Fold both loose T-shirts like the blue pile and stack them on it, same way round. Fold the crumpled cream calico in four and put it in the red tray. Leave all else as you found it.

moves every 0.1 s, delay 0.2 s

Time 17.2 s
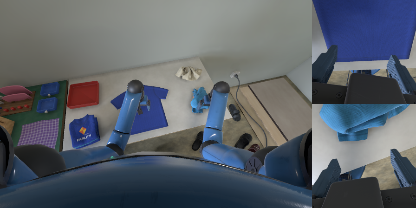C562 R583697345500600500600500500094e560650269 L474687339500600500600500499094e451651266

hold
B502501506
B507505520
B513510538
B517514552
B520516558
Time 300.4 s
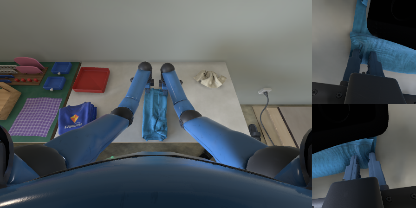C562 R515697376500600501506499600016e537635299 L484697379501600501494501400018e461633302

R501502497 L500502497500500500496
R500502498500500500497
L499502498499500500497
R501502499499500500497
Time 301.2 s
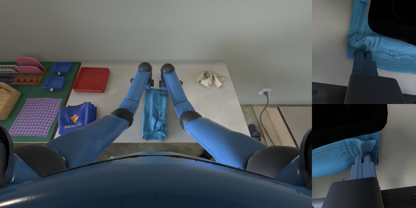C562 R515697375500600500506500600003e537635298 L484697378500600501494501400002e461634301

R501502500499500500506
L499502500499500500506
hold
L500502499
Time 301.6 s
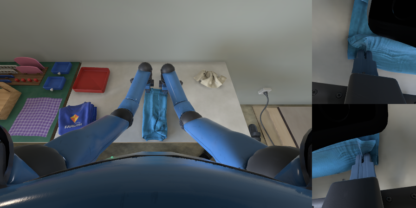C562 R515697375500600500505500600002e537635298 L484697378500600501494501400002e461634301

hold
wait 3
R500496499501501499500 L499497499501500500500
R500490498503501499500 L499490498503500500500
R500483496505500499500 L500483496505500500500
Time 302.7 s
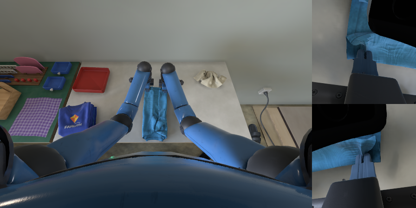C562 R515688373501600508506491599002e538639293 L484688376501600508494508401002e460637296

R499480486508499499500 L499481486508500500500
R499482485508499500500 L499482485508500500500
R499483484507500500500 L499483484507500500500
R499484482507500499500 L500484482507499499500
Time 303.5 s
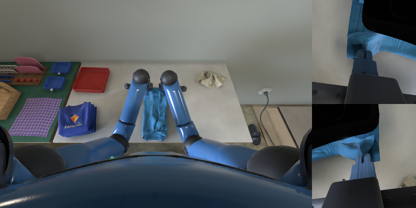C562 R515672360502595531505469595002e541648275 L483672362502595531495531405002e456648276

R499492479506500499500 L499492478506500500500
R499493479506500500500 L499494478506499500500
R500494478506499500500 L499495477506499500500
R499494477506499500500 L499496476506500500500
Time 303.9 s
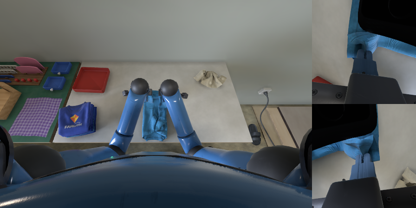C562 R514668351503591540504459591002e543651265 L482668352501591540495540409002e453651265

R499495477505500500500 L499496477505500499500
R499497481504500500500 L499497481504500499500
R500499487503500500500 L499499487503500500500
R500500494 L499500494
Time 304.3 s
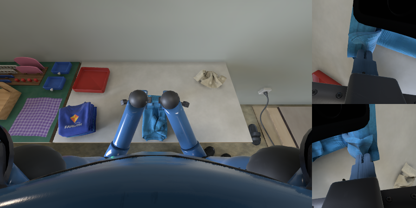C562 R514665341502588548503452588002e548653254 L482666342502588548496548412002e448653254

L500500498
hold
hold
hold
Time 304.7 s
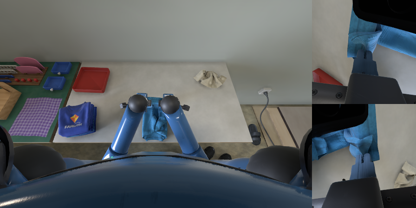C562 R514665338502587550503450587002e550653250 L482666339502587550496550413002e446653249

hold
hold
R500500495501500500500 L500500495501499500500
R500500489502499500500 L499501489502499500500
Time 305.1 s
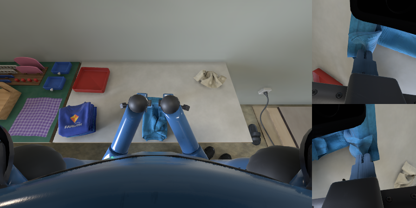C562 R514665338502587549503450587002e550653250 L482666339502587549496550413002e446653249

R500501483503499500500 L499501483503500500500
R499501479503499500500 L500501478503500500500
R499502478503499500500 L499503477503499500500
R500504478503500500500 L499505478503499499500
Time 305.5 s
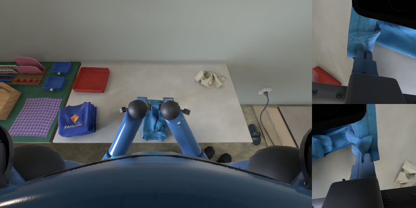C562 R514666333502585552502448585002e553653245 L481667334501585552497552415002e443653244

R499505479503500500500 L499505479503499499500
R499506480502499500500 L499506479502499500500
R500508480502499500500 L499509479
R500510480 L500511480501500500500
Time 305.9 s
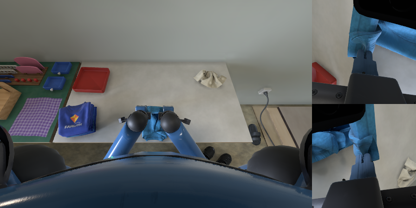C562 R513668323502583556502444583002e560653237 L481669324501583556499556417002e436652235

R499512481 L500513480
R499514482 L499514481501500500500
R499515483 L499515482
R500516483 L499516483499500500500
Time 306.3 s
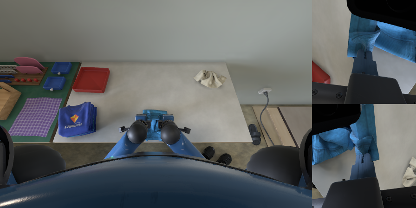C562 R513672315501582557501443582002e568651232 L481674315501582557499557418002e427650229

R500517484499499500500 L499518484498500500500
R500518486498499500500 L499519485498499500500
R500519487497500500500 L499519486497499500500
R499519489497500500500 L499519488497500500500
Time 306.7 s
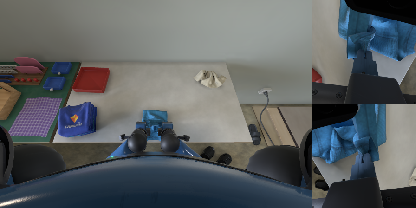C562 R513680307501582557501443582002e576649229 L480681308500583556499556417002e419647226

R499517491497499500500 L499517491497500500500
R499512494497499500500 L500512494497500500500
R500506497 L500506497
hold
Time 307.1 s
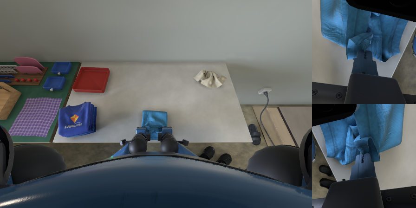C562 R513688303501585553500447585002e579648229 L480689303500585553500553415002e416646226

hold
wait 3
R501500500499500500490 L499500499499500500490
R502501499498501500510 L498500499498500500510
R502501499497501501505 L497499498497500500505
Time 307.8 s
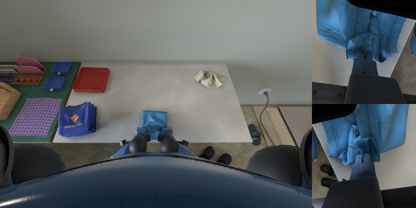C562 R513689302501585552500448585002e579648229 L480690303500586552499552414002e416646225

R502501498496500501512 L498499498496500500512
R501500498495500500500 L499500498495500500500
R500500497495500500518 L499500498495500500518
R500500498496500500500 L500500498497500500500
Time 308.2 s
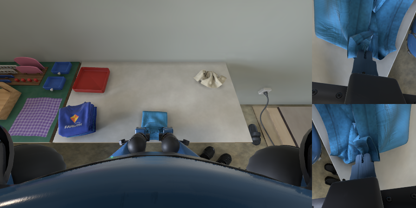C562 R513689302500588548501452588002e578648228 L479690302500588548499548412002e417646224

R500500499497500500500 L500500498498500500500
hold
hold
R500500499
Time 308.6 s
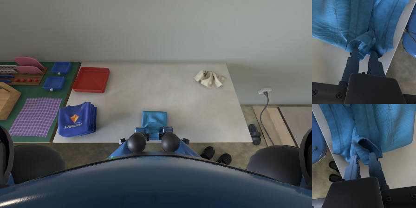C562 R513689301500591542501458591020e576649228 L479690301500590543499543410020e418647224

hold
hold
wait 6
R500500496497500500500 L500500496496500500500
R500499491493500500500 L500500492492500500500
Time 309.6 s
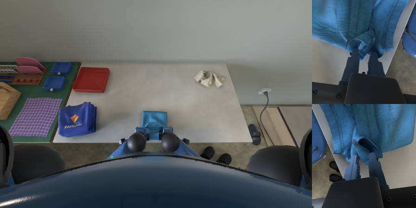C562 R513689301500591542501458591020e576649228 L479690301500590543499543410020e419647224

R501499487489500499500 L500499487489500500500
R500500483486499499500 L500499482486500500500
R500500480485499500500 L500500480485500500500
R500499480485500500500 L500499481485500500500
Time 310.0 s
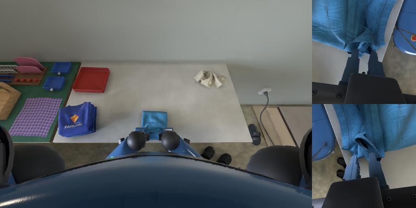C562 R514689297501594533501467594020e574649228 L479690298500594533499533406020e421647225

R500494486489500500500 L499495486489500500500
R502489492493500500500 L499490491493500500500
R503485496496501500500 L498484496496500500500
R503481499499501500503 L497481499499500500503
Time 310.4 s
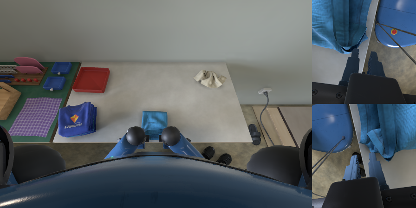C562 R514687289500599513500487599020e570650229 L479688289500599512499512401020e425649226

R503481502502500501500 L496481502502500500500
R504482504505500501506 L495482505504500501506
R506483506507500501500 L494483507505500501500
R507484509508500501500 L494484509505500500509
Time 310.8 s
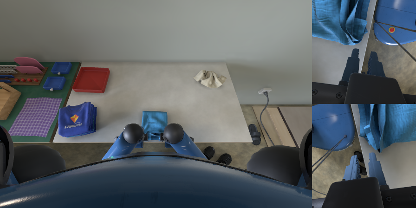C562 R515680289500599512501488599020e569651230 L478681289501599512499512401020e426649226

R507484511507500500500 L493484511505499500500
R507485512505500500504 L492485512505500500500
R507488511504500500500 L493489511504500500500
R505492509503500500500 L495492509503500500500
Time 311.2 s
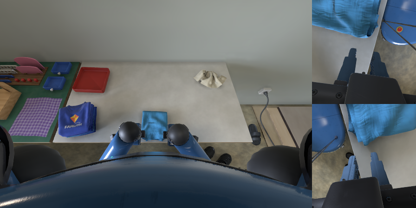C562 R518672293498597523501477597030e570650229 L474673294500598520500520402029e428650227

R503496505502500500500 L497495505502500500500
hold
hold
hold
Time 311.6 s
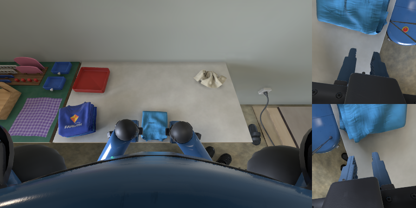C562 R520669296498596527501473596030e568650228 L472670297501597524499524403029e429650226

R498501507 L502501507501500500500
R496501515500501499503 L504501515502500500504
R494503523 L506502523
R493505528500500500504 L508504529500501500505
R494506530499501500500 L508505531
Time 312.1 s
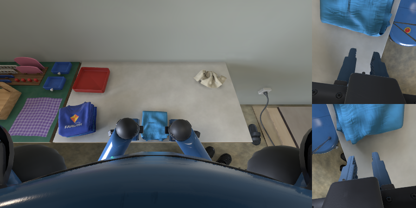C562 R519669300499596527501473596030e566651231 L473670300500597525500525403029e431650228

R494507530498501499500 L508505530499501501507
R494508529498501498500 L507506529499501501500
R494508528498501499505 L506508529499501500509
R495510527497501500500 L506510528498501500500
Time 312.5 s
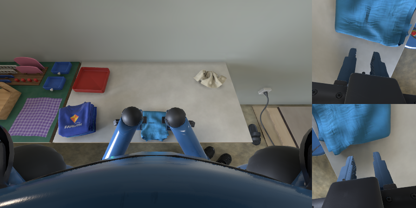C562 R516672312500597525502475597034e557653240 L477673313500597524498524403029e440653238

R495512526496501500500 L506511527496501500503
R495514525495501500500 L506513527495501500500
R496514524495501500503 L505514526495501500500
R497512519497501500500 L504513520497501500500
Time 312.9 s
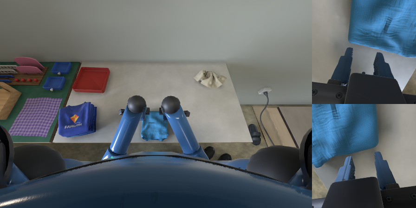C562 R514677325501598520504480598039e550653250 L479677326500598520496520402041e446653249

R498509513498501501500 L503509514498501500500
R499505506 L502504506
R500500502500500500500
hold
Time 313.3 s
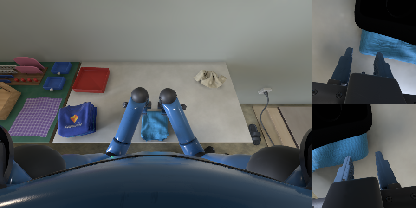C562 R513683333501599514505486599042e546652258 L481683334500599514495514401041e450653258

L500500500
R500501500
R499504500 L499503501
R499507501 L499506501
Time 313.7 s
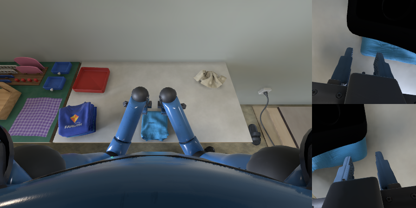C562 R513683334501599514505486599042e546652259 L481683335500599514495514401041e450653259

R499510501 L499510502
R500513501 L499513502
R499515501 L499515501
R499515501 L499515501
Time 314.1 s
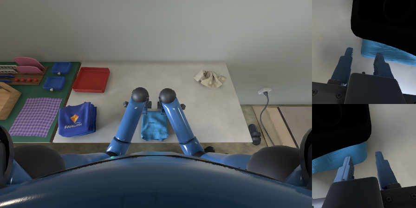C562 R512686334501599514505486599042e546652258 L481686336500599514495514401041e450653258

R500515501 L499515501
R500515500 L500514500
R500512500 L500512500
R500508500 L500509500
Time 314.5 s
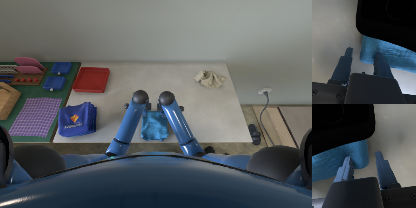C562 R512693335501599514505486599042e547653257 L481692336500599514495514401041e449653257

R501506500 L500506500499500500500
hold
hold
hold
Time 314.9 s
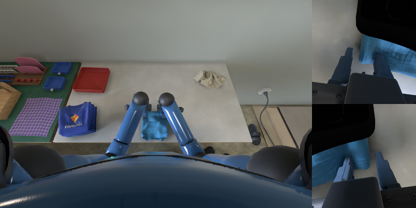C562 R512695335501599514505486599042e547653258 L481695337501599514495514401041e449653258

hold
R500506499501500500496 L499505499501500500496
R500506497 L499505497
R500506496 L500506496
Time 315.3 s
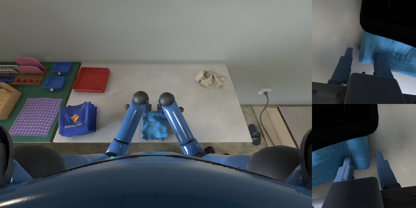C562 R512695335501599514505486599042e547653258 L481695337501599513495513401041e449653258

R500506497500500500496 L500506496
R500506497 L499506497500500501496
R501506497501500499496 L499506496
R501507496 L499506496500500500496
